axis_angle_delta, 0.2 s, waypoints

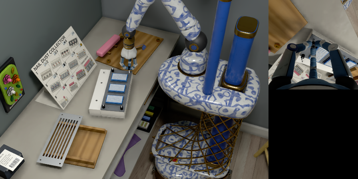R 415 34 103, 2 -1 -100, -26 97 -1, 10, tips 0 -13 146, 11 7 146, -12 7 146. Base. Camera -214 1438 1462, 28 -65 -71, -92 -38 -1

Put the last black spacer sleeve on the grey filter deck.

position: 0.0 0.0 -0.7; rotation: 0.10 -0.94 -0.34 0.1; gripper: 0.0; thumb: 0.0 0.7 -0.3; index: -1.1 -0.7 -0.7; middle: 1.0 -0.6 -0.5
base: 0.0 0.0 0.0
